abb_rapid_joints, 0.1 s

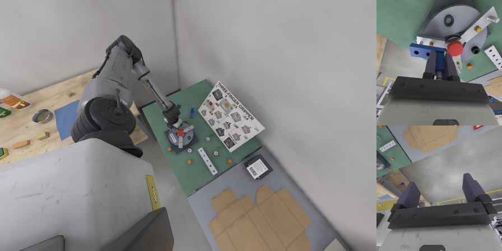R joints 13 122 6 122 128 -89 30, 319 -408 697, 0 0 -100, 0 -100 0, 94. L joints 38 79 -101 121 38 -48 105, 210 402 155, 0 0 -100, 64 -77 0, 17. Torso joints 652. Base. Head 70 66. Camera 180 56 918, 14 38 -91, 94 -34 0
T_ROB_R: MoveAbsJ [13.3,122.3,6.1,122.2,127.5,-89.3,29.9], vmax, fine, tool0;
T_ROB_R: g_MoveTo 94.0;
T_ROB_L: MoveAbsJ [37.8,79.0,-101.1,121.0,38.0,-47.6,104.6], vmax, fine, tool0;
T_ROB_L: g_MoveTo 17.4;
Set_torso [651.7];
Set_base [0.0,0.0,0.0];
Set_head [70.0,66.0];

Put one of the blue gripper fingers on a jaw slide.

T_ROB_L: MoveAbsJ [37.8,78.3,-101.1,120.5,38.4,-48.0,104.5], vmax, fine, tool0;
T_ROB_L: g_MoveTo 6.5;
Set_base [0.0,-0.1,0.0];
